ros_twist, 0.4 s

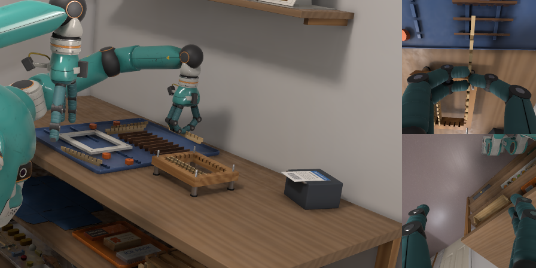R 292 -329 270, 0 0 -100, 0 100 0, 126, tips 0 -75 146, 12 74 147, -12 74 147. L 559 309 102, 0 0 -100, 79 62 0, 0, tips 0 8 128, 12 -7 130, -12 -7 130. Base. Camera 495 -1645 637, 6 96 -26, 99 -3 11

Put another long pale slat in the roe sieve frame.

right_twist: {linear: {x: 0.000, y: 0.000, z: 0.000}, angular: {x: 0.00, y: 0.00, z: 0.00}}
right_gripper: {position: 0.126}
right_thumb: {thumb_x: 0.000, thumb_y: 0.000, thumb_z: 0.000}
right_index: {index_x: 0.000, index_y: 0.000, index_z: 0.000}
right_middle: {middle_x: 0.000, middle_y: 0.000, middle_z: 0.000}
left_twist: {linear: {x: 0.042, y: -0.218, z: 0.002}, angular: {x: -0.01, y: 0.01, z: -0.03}}
left_gripper: {position: 0.000}
left_thumb: {thumb_x: 0.000, thumb_y: 0.000, thumb_z: 0.000}
left_index: {index_x: 0.000, index_y: 0.000, index_z: 0.000}
left_middle: {middle_x: 0.000, middle_y: 0.000, middle_z: 0.000}
cmd_vel: {linear: {x: 0.000, y: 0.000}, angular: {z: 0.000}}
